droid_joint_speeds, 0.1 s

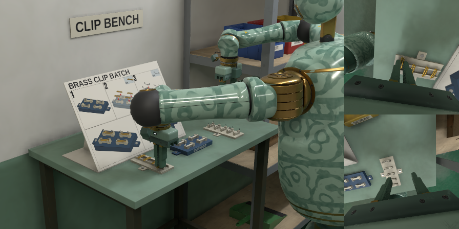R joints 114 35 -109 86 -108 97 -162, 561 -208 131, 0 -1 -100, 1 -100 1, 52. L joints 96 51 -101 107 110 -92 -6, 480 248 29, 0 0 -100, 100 1 0, 9. Torso joints 271. Base. Camera -453 1203 661, 64 -69 -33, -73 -68 0

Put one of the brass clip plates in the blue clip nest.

[0.00, 0.00, 0.00, -0.01, 0.00, 0.00, -0.01, 0.52, 0.21, -0.09, 0.01, 0.07, 0.21, -0.19, 0.21, 0.92, 0.000, 0.000, 0.000, 0.00]
